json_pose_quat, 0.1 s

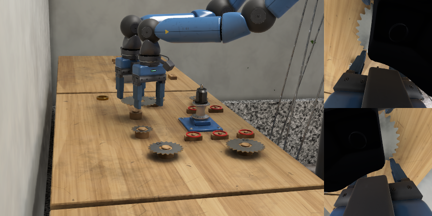R 613 -139 70, 0 -2 -100, 95 32 0, 68. L 574 -23 68, 0 1 -100, -95 -32 0, 68. Base. Camera 836 1271 430, -22 -94 -27, -97 22 3
{"right": {"position": [0.613, -0.139, 0.070], "rotation": [0.007, 0.585, 0.811, -0.006], "gripper": 0.068}, "left": {"position": [0.574, -0.023, 0.068], "rotation": [0.004, -0.813, 0.583, 0.005], "gripper": 0.068}, "base": [0.000, 0.000, 0.000]}

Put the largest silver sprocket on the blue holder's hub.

{"right": {"position": [0.583, -0.120, 0.104], "rotation": [0.003, 0.602, 0.798, 0.001], "gripper": 0.067}, "left": {"position": [0.550, -0.011, 0.104], "rotation": [-0.002, -0.797, 0.604, -0.003], "gripper": 0.067}}
